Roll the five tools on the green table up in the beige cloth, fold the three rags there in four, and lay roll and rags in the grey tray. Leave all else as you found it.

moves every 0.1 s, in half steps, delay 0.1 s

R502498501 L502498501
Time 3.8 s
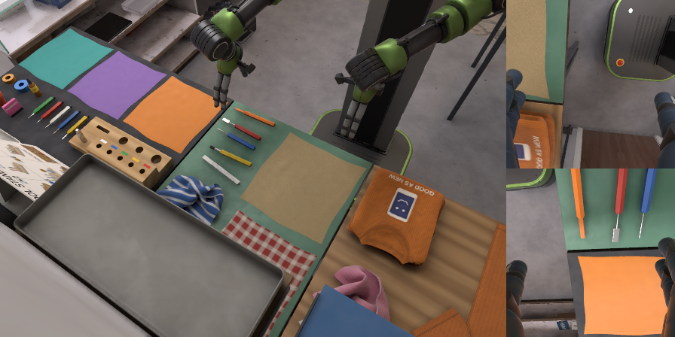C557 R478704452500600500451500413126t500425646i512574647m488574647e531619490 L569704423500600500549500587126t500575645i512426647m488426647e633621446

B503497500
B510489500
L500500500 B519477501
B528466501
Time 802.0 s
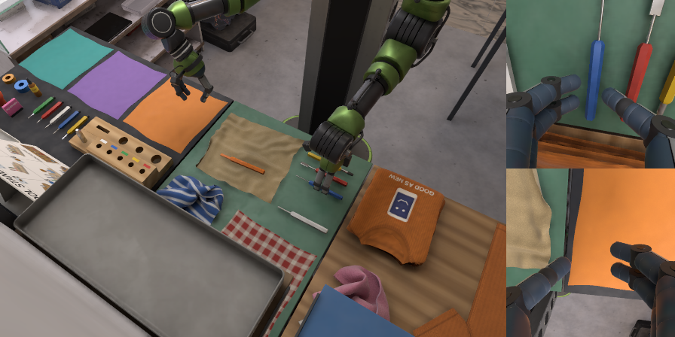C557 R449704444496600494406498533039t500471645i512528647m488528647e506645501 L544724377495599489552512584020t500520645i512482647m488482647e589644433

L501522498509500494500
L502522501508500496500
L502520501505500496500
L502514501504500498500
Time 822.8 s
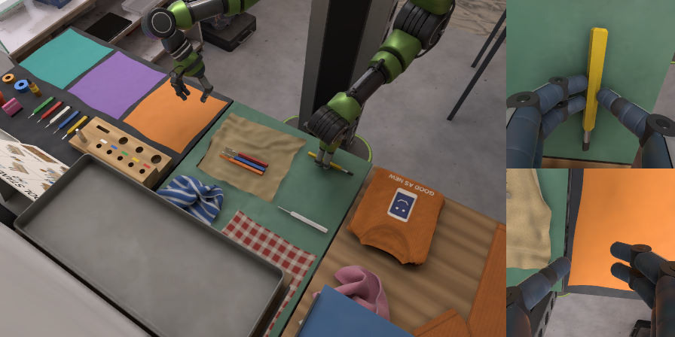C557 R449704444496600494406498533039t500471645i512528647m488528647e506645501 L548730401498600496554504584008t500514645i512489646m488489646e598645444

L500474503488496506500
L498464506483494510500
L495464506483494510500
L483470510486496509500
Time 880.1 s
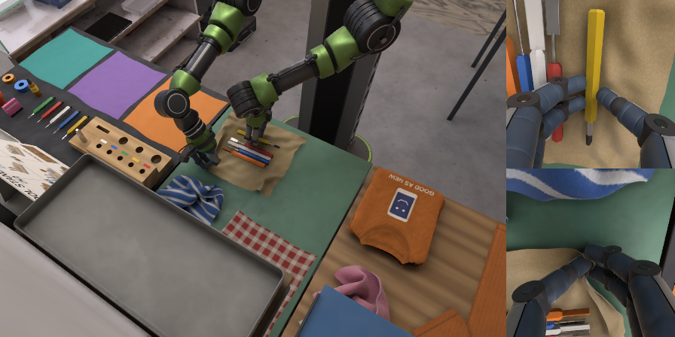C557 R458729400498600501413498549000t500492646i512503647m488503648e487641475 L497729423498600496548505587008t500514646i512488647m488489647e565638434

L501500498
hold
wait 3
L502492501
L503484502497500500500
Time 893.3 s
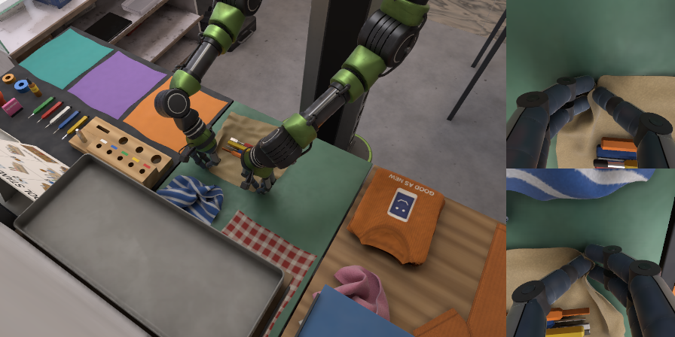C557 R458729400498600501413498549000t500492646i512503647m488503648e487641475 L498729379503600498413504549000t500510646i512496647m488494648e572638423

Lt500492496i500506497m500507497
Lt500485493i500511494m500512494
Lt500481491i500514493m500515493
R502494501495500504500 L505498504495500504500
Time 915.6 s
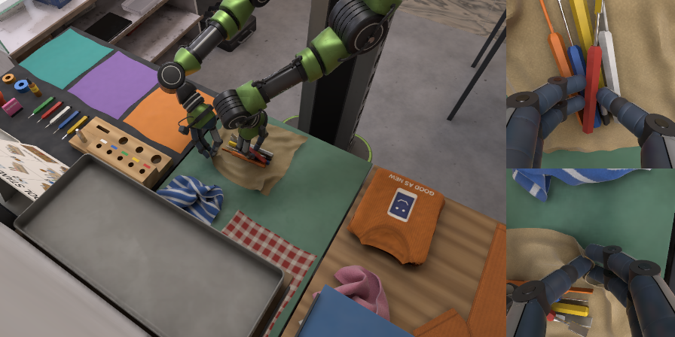C557 R461722405511593464412526540000t500492646i512503647m488503648e496644491 L493726409497600496572505569011t500515645i512487647m488487647e555632427

L503500500i500498500m500498500
hold
Li500499500m500499500
hold
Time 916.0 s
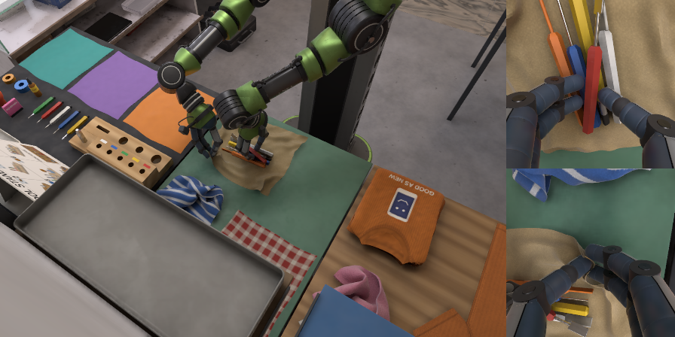C557 R461722405511593464412526540000t500492646i512503647m488503648e496644491 L493726408497600496572505569014t500516645i512485647m488485647e555632427

hold
hold
hold
L503488502499496502500t500501500
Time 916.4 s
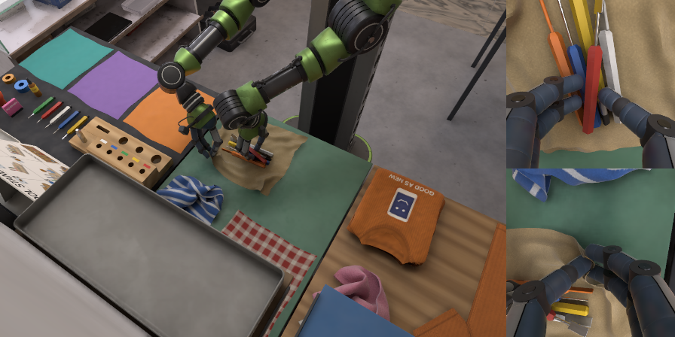C557 R461722405511593464412526540000t500492646i512503647m488503648e496644491 L493726408497600496572505569015t500516645i512484647m488484647e555632427

L503478502495494504500
L505472504491492506500
L506472502489490504500
L506474502489490504500
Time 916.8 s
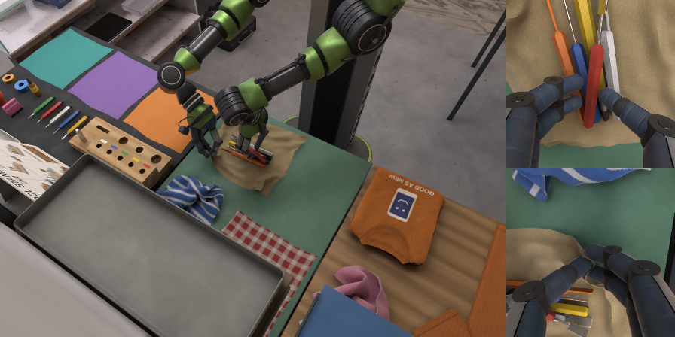C557 R461722405511593464412526540000t500492646i512503647m488503648e496644491 L493722409495600493570508571016t500517645i512484647m488484647e560635430

L506474499491488506500
L505478496494484505500
L504478488495476506500
L503482477497472508500
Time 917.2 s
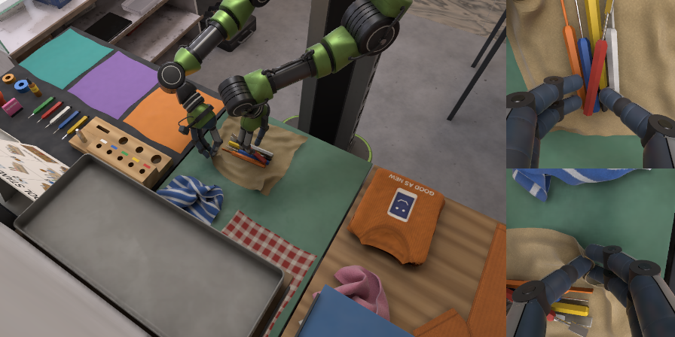C557 R461722406511593464412526540000t500492646i512503647m488503648e496644491 L494718408493599487563514576016t500517645i512484647m488484647e565638432

L501482466498468509500
L501484453498468509500
L498484443498468509500
L497486435497470508500
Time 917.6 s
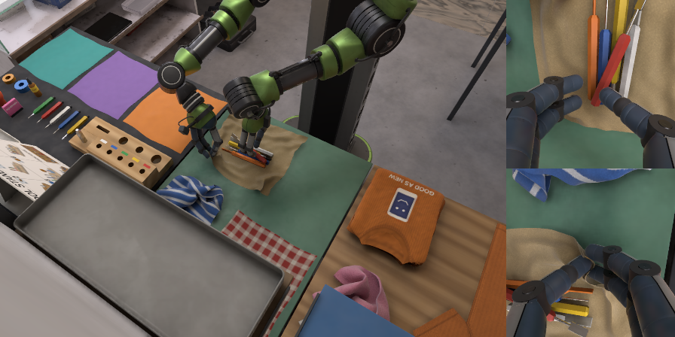C557 R461722405511593464412526540000t500492646i512503647m488503648e495644491 L494715402491598485547518586016t500517645i512484647m488484647e567638430

L497488435497472508500
L498494453496480505500
L500496477
L501498496499496502500
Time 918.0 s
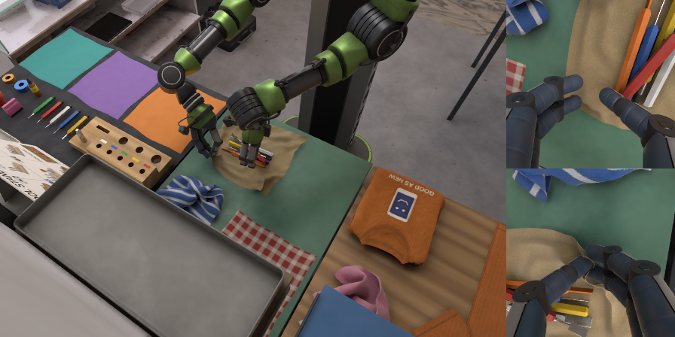C557 R461722405511593464412526540000t500492646i512503647m488503648e496644491 L493714392490598482533520592016t500517645i512484647m488484647e566637427

hold
hold
R505496506493500502500 L500500500500502500500t500504500i500496500m500496500
R508494513487500508500 L498502499t500512500i500488500m500487500
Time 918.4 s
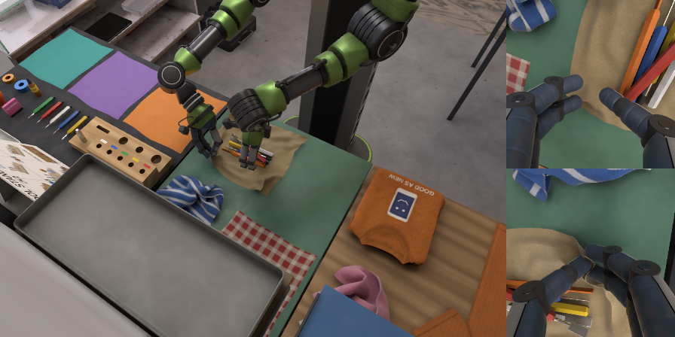C557 R461722406511593464412526540000t500492646i512503647m488503648e496645492 L493714391490598481532521592016t500517645i512484647m488484647e567638427

R511494518483500510500 L494502498t500513500i500487500m500486500
R511492518482500511500 L496502499500502500500
R511492518482500511500 L496502499500504500500
R511492518482500511500 L496504499
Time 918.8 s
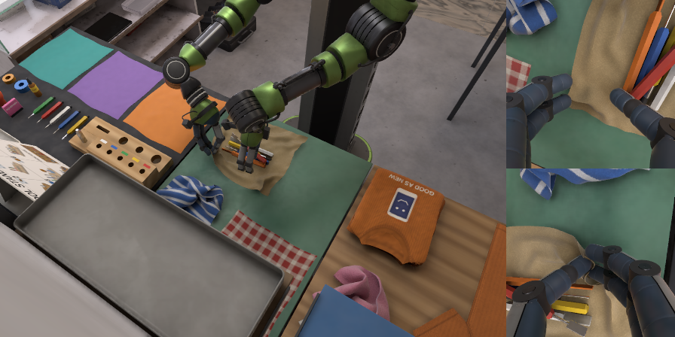C557 R463721408506589455411525538000t500492646i512503647m488503648e501645498 L492714391490598482533521592041t500530645i512472647m488471647e565637426

R511494518480500510500 L494504498500504500500
R511492518480502510500 L494504498
R510494520482502511500 L494504498498502499500
R511490518482500511500 L496504499498502499500
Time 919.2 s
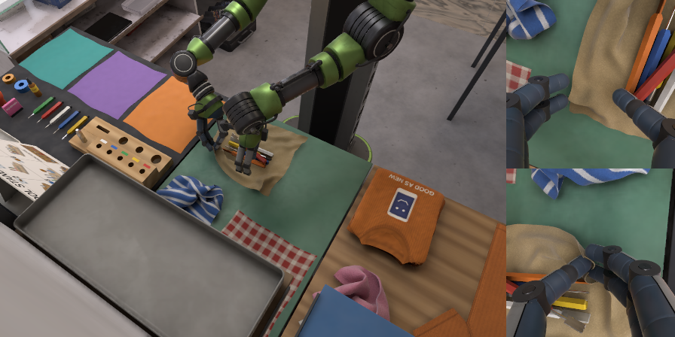C557 R464720411501584445409524535000t500492646i512503647m488503648e507645503 L490715390490598482535521591043t500531645i512471647m488470647e563636425

R511492518482500511500 L496504499
R511492518483500510500 L497502498500504500500
R508494513487500508500
L500500500
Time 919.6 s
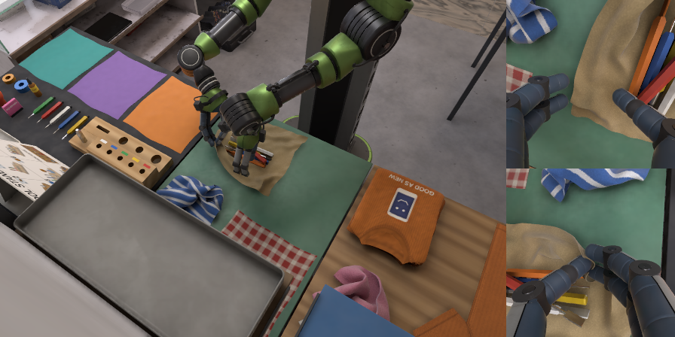C557 R466719414496577437408522533000t500492646i512503647m488503648e512644507 L489716390490598482537521591043t500531645i512471647m488470647e562635424

hold
hold
hold
R500502497506502499500 L506498495502486501500
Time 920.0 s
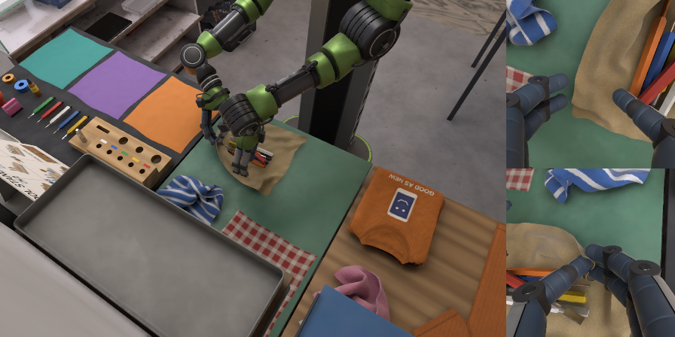C557 R466718414495576435408521532000t500492646i512503647m488503648e512644507 L489716390490598482537521591043t500531645i512471647m488470647e561635424

R499502494510502500500 L512496491504474501500
R497502490513504500500 L515496486506464502500
R497502490513504500500 L516496485508462503500
R497504490516504499500 L515496484508462503500
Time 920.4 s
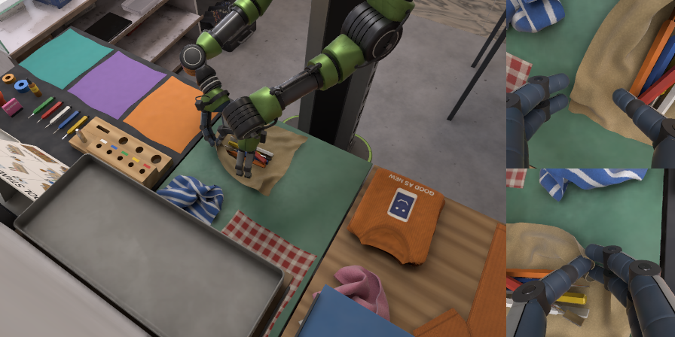C557 R465719413494580440408519535000t500492646i512503647m488503648e511644506 L491716388492598483520518596043t500531645i512471647m488470647e563635424

R497504490516502499500 L516496485508462503500
R497504490516502499500 L516496485508462503500
R497502490513504500500 L516498485506462502500
R499502492513504500500 L516496485506462502500
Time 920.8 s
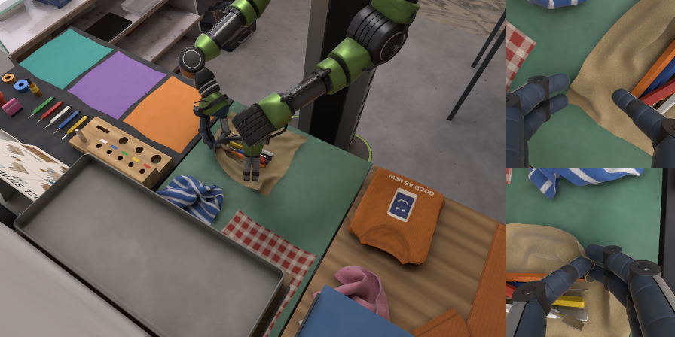C557 R464720411494585448409517539000t500492646i512503647m488503648e508644505 L494715385494599486497514599043t500531645i512471647m488470647e566637423

R499502492513504500500 L515496484506462502500
R497502490516504499500 L515496486508462503500
R497504490516504499500 L515496486508462503500
R496504492516504499500 L515496486508464503500
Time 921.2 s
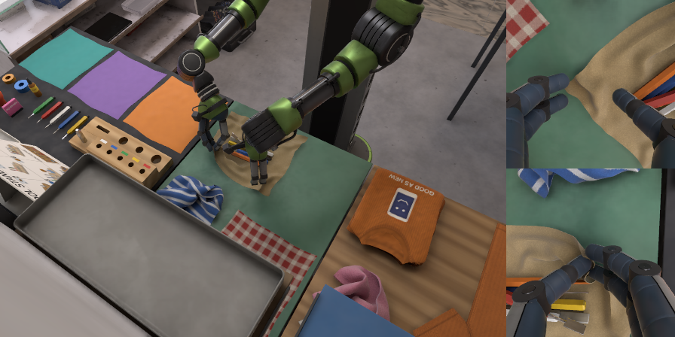C557 R464721410493589456410514542000t500492646i512503647m488503648e506645503 L496715383496599489475509596043t500531645i512471647m488470647e570638423

R496504492513502500500 L515496484508462503500
R496504492513502500500 L516498485507462500500
R497502490513502500500 L515496486506464502500
R499500494510502500500 L512496491504476501500
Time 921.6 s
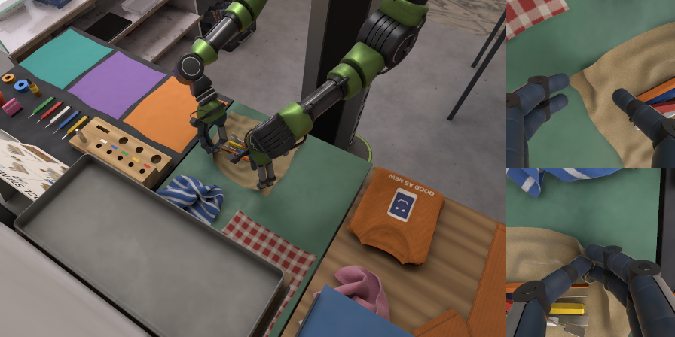C557 R463722408492593463411510544000t500492646i512503647m488503648e503645500 L498715380497600493454505588043t500531645i512471647m488470647e572638423

R501500498506502499500
hold
hold
hold
Lt500502501i500497501m500498501
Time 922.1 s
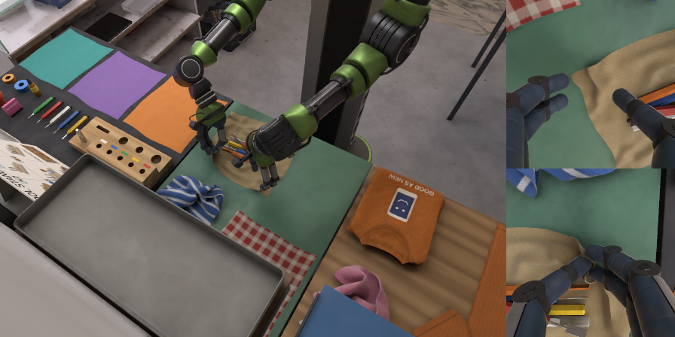C557 R463722408493594466411510545000t500492646i512503647m488503648e503645499 L499714379497600494449504586043t500531645i512471647m488470647e573639423

Lt500513504i500487503m500487503
Lt500527504i500474503m500475503
Lt500535501i500462500m500464500
Lt500531497i500471498m500467497
Lt500521496i500479496
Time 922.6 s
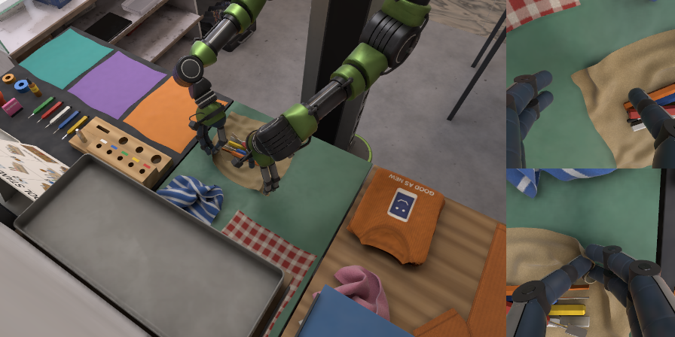C557 R463722408493594466411510545000t500492646i512503647m488503648e503645499 L499714379497600494449504586102t500560650i512440650m488441650e573639423

Lt500510497
hold
hold
L502500501500496500500t500492500i500508500m500508500
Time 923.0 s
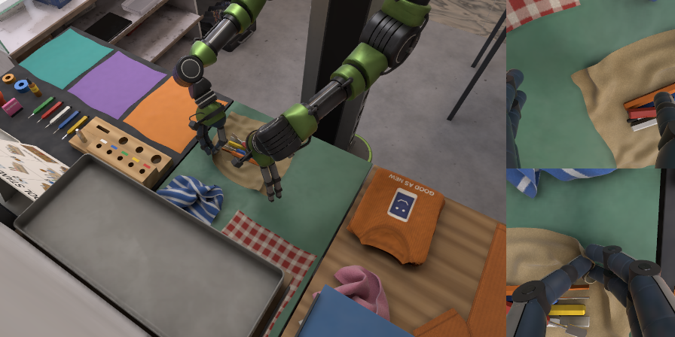C557 R463722408493594466411510545000t500492646i512503647m488503648e503645499 L499714379497600494449504586126t500575646i512427647m488426647e573639423

L503502500500492500500t500488500i500512500m500512500
L503504500500490500500
L503504500500488500500t500490499i500510499m500509499
L503504500501488498500t500490499i500510499m500510499
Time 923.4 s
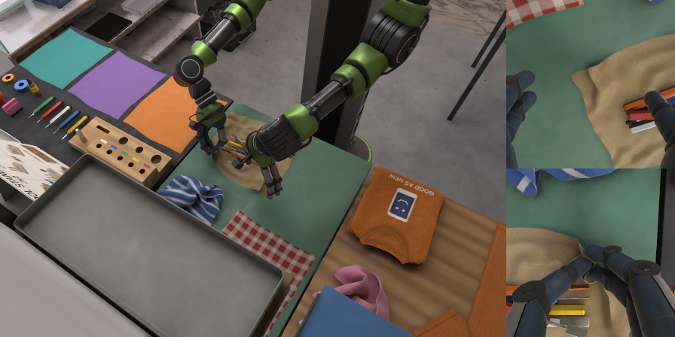C557 R463722408493594466411510545000t500492646i512503647m488503648e503645499 L499715379497600494446504584108t500563646i512438647m488438647e574639423

L503504500501488498500t500489499i500511499m500510499
L503504500500490500500t500489500i500512500m500511500
L502504501500490500500t500488500i500513500m500512500
L502504501500490500500t500487500i500513500m500513500
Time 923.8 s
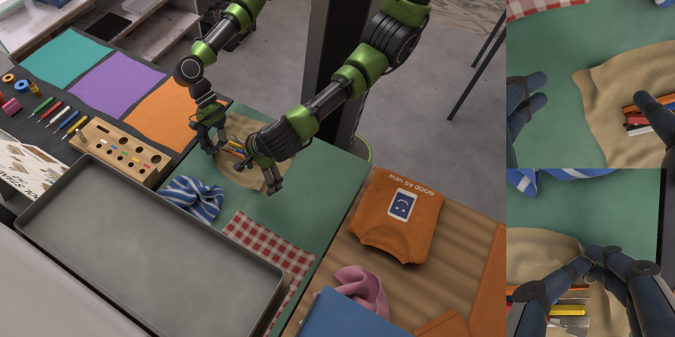C557 R463722408493594466411510545000t500492646i512503647m488503648e503645499 L499716379498600494439504579079t500549645i512453646m488452647e574639423

L503504500501490498500t500488500i500512500m500512500
L503504500501490498500t500488500i500512500m500512500
L503504500500488500500t500488500i500512500m500512500
L501504498500488500500t500488500i500512500m500512500
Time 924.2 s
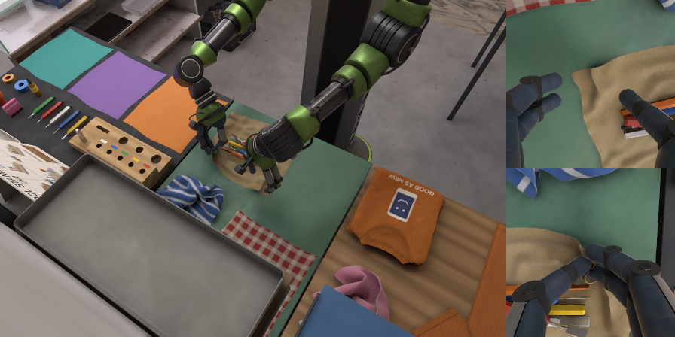C557 R463722408493594466411510545000t500492646i512503647m488503648e503645499 L499717378500600495434504575050t500534646i512468647m488466647e574639423

L503504500500488500500t500496500i500502500m500504500
L503504500503490500500t500496499i500503499m500503499
L503504500502490501500t500497500i500503500m500503500
L503504500500490500500t500496500i500505500m500505500
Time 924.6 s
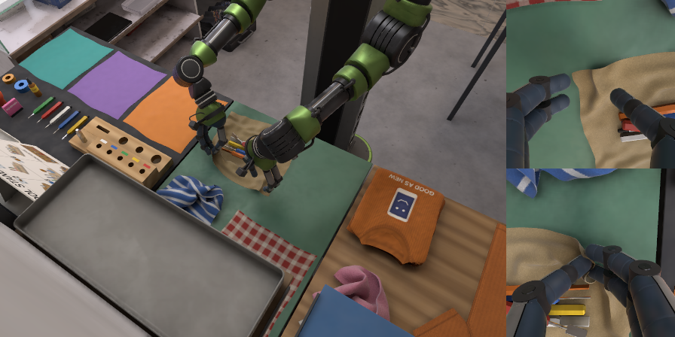C557 R463722408492594466411510545000t500492646i512503647m488503648e503645499 L500718378500600496430503571037t500527645i512473646m488472646e575639423

L502504501500490500500
L500504500501490498500t500497500i500501500m500501500
L502504501501488498500t500492498i500505499m500505499
L501502498501488498500t500497500i500502500m500502500
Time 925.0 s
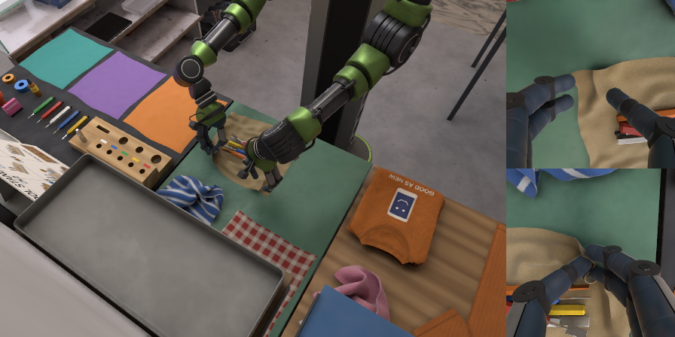C557 R463722408492594466411510545000t500492646i512503647m488503648e503645499 L500719378501600497425503566029t500523645i512477646m488476646e575639424

L503504500500488500500t500501500i500500501m500501500
L503504500500490500500t500504501i500498501
L503504500500490500500
L503504500500490500500
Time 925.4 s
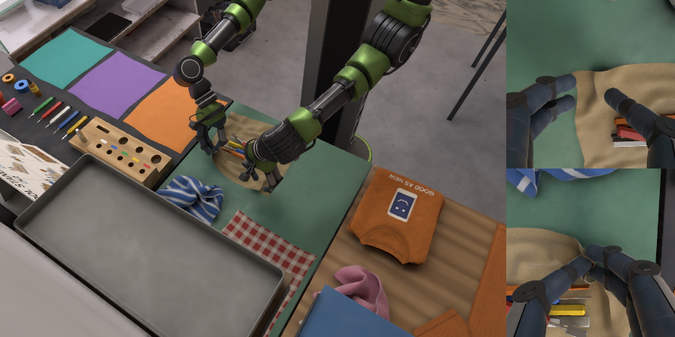C557 R463722408493594466411510545000t500492646i512503647m488503648e503645499 L500720378502600497421503561029t500523645i512477647m488478646e575640424

L503504500500490500500
L503504500501490498500
L503504500501488498500
L503504500501488498500
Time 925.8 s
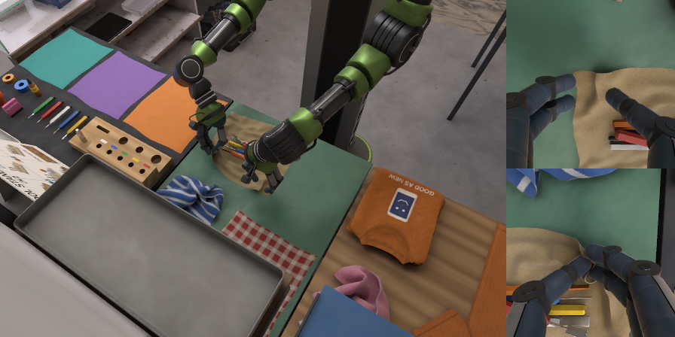C557 R463722408493594466411510545000t500492646i512503647m488503648e503645499 L500721378503600498417503556029t500524645i512477647m488478646e575640424

L503504500500488500500
L503504500500490500500
L502502501500490500500
L502502501
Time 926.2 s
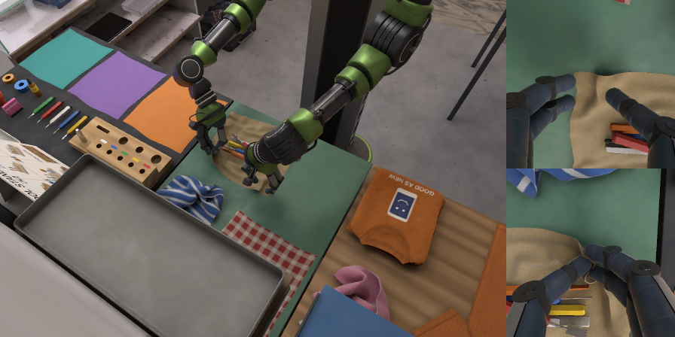C557 R463722408492594466411510545000t500492646i512503647m488503648e503645499 L500721377503600498414504550029t500524645i512477647m488478646e576640424

hold
hold
hold
L498506503
L495512504
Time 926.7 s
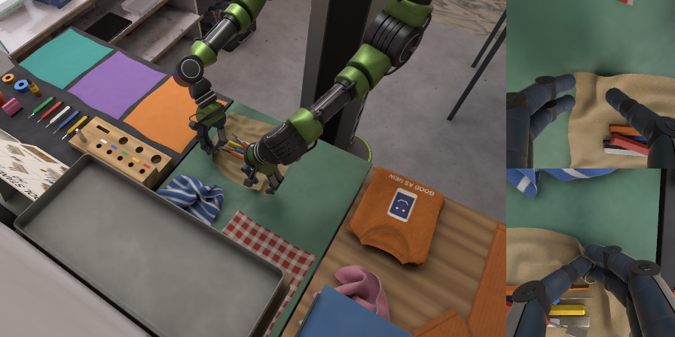C557 R463722408493594466411510545000t500492646i512503647m488503648e503645499 L500722377503600498413504549029t500524645i512477647m488478646e576640424

L491518506
L490518503
L493518502
L496516502
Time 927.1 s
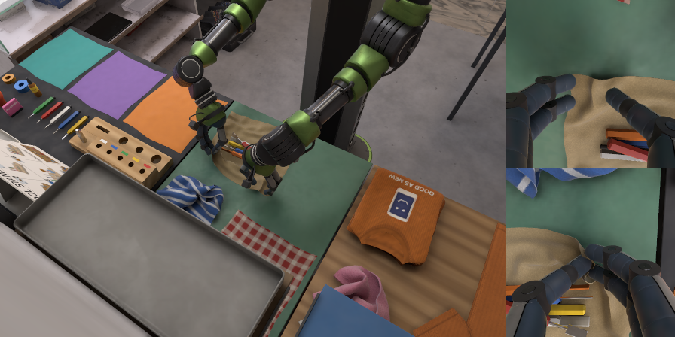C557 R463722408492594466411510545000t500492646i512503647m488503648e503645499 L498725378503600498413504549029t500524645i512477647m488478646e573639423

L499514502
L500512503
L502512501
L502512501
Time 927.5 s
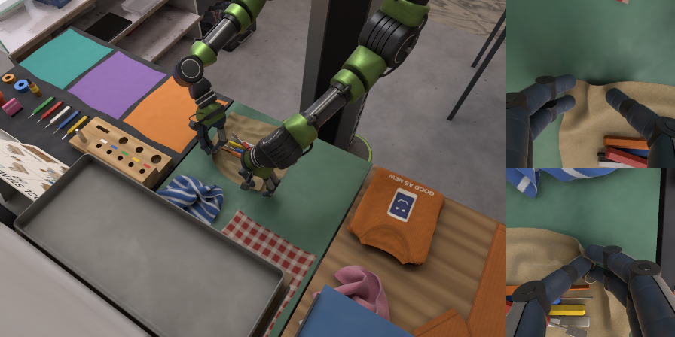C557 R463722408492594466411510545000t500492646i512503647m488503648e503645499 L498728378503600498413504549029t500524645i512477647m488478646e572638422

L500510500
L502510501
hold
hold
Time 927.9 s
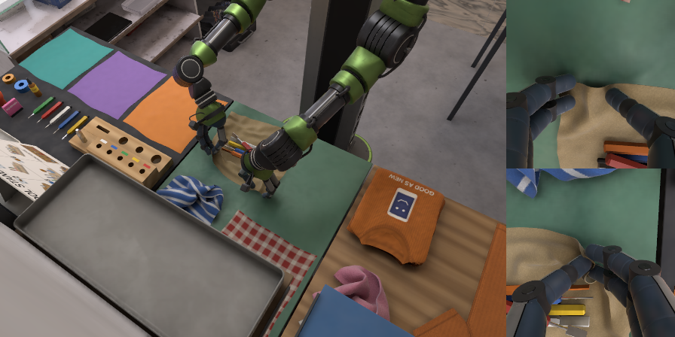C557 R463722408493594466411510545000t500492646i512503647m488503648e503645499 L498729378503600498413503549028t500523645i512477647m488478646e572638422

hold
Lt500502501
hold
Lt500497501i500506500m500504501
L503504502t500496501
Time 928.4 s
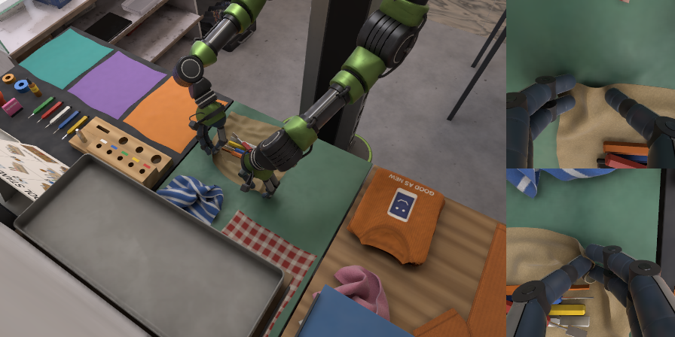C557 R463722408492594466411510545000t500492646i512503647m488503648e503645499 L498729378503600498413503549028t500523645i512478647m488478646e572638422

L502504504m500505500
Lt500495500i500506500m500506500
L502504504500500497500t500495500i500506500m500506500
Lt500495500i500506500m500505500
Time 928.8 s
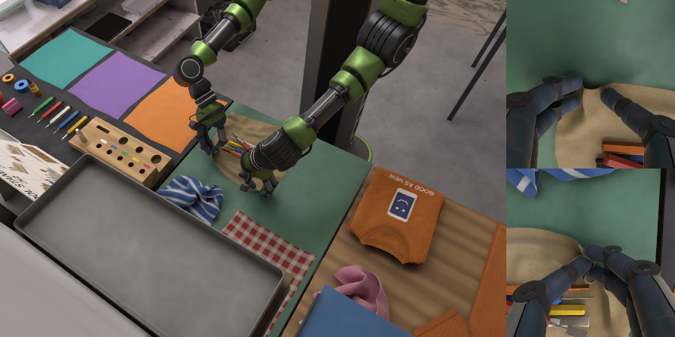C557 R463722408493594466411510545000t500492646i512503647m488503648e503645499 L497729378503600498413503549015t500517645i512485647m488484647e571638422

L502504504t500496501i500506500m500506500
L502504504t500496501i500506500m500506500
L502504504t500496501i500506500m500506500
L502504504t500495500i500506500m500506500
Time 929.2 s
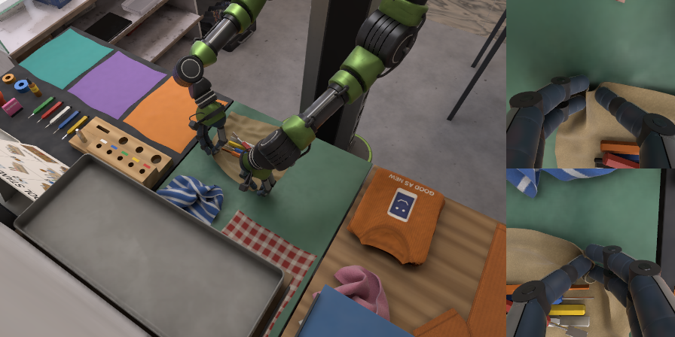C557 R463722408493594466411510545000t500492646i512503647m488503648e503645499 L497729378503600498413504549005t500512646i512491647m488490647e571638422

Lt500494500i500506500m500506500
L503506502t500499499i500506499m500507499
Li500505499m500507499
Lt500494497i500504498m500506497
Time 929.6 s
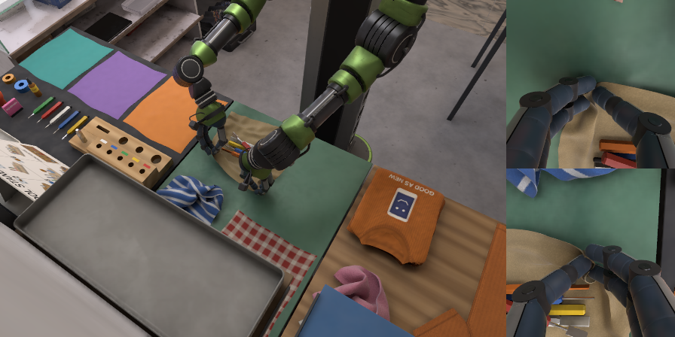C557 R463722408493594466411510545000t500492646i512503647m488503648e503645499 L497729378503600498413504549000t500510646i512497647m488493648e571638421

Lt500488496i500506497m500509496
Lt500483493i500510495m500512494
Lt500484493i500510495m500512494
hold
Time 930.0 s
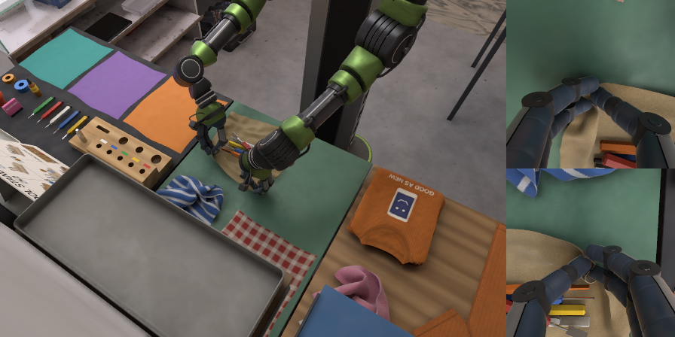C557 R463722408493594466411510545000t500492646i512503647m488503648e503645499 L497729378503600498413504549000t500508645i512499646m488495647e571638421

hold
hold
R502498501500500503500 L505496504495500504500
R502498501499500504500 L505488506488500506500
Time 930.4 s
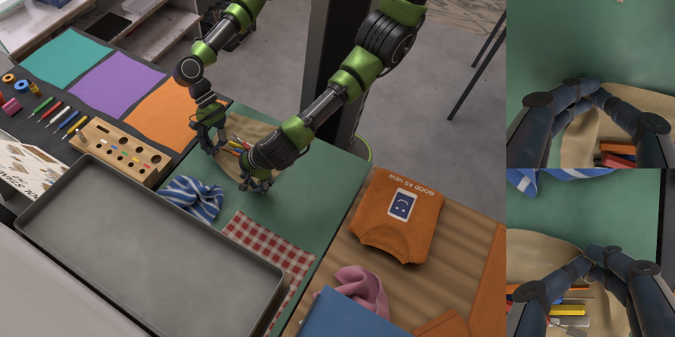C557 R463722408492594466411510545000t500492646i512503647m488503648e503645499 L497729378503600498413504549000t500508645i512500646m488495647e571638421

R502496501498502506500 L506482509484500508500
R503496502 L506478512483500510500
R503496502499502504500 L506478512483500510500
R503496502498502506500 L508480513482500511500
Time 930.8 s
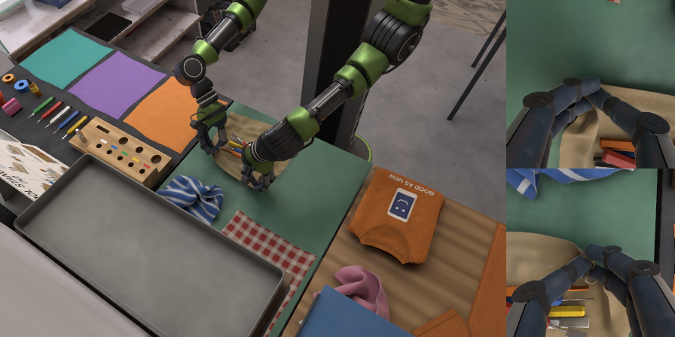C557 R463722408489593465412507546000t500492646i512503647m488503648e504645501 L497726380498599488413504549000t500507645i512501645m488496646e578641428

R503496502495502506500 L508480513480504513500
R503496502494502508500 L511482516478510516500
R505496504491500508500 L512480517475514516500
R505496506493500510500 L513482520474516518500
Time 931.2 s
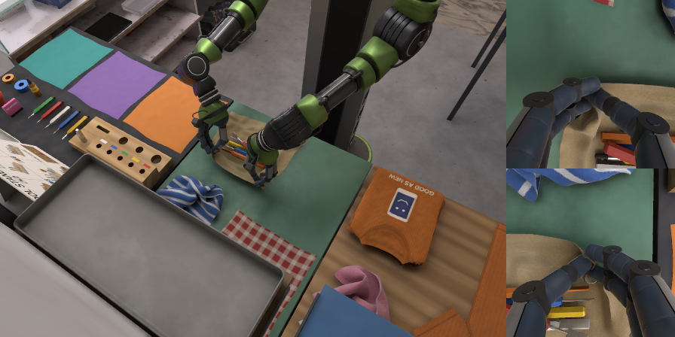C557 R463721408485591462412505547000t500492646i512503647m488503648e506645503 L498723382489596476415503552000t500506645i512501645m488496646e586644436

R507494508491502508500 L515484524474516518500
R504494505491502508500 L515486524475514516500
R504496505 L512490517482510511500
hold
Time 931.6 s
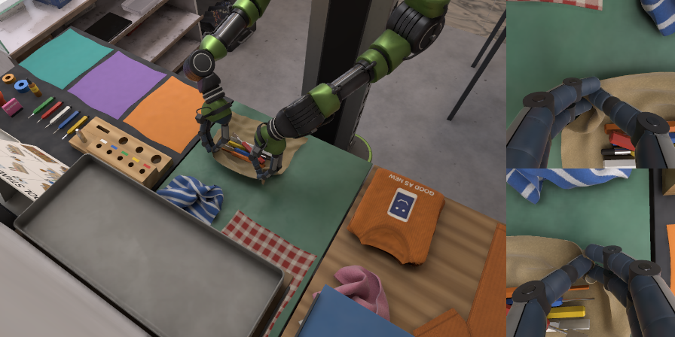C557 R464721409481589458412503547000t500492646i512503647m488503648e508644506 L500720385478590464419503558000t500506645i512501645m488495646e595645442

R502498501499500502500
hold
hold
L502498501
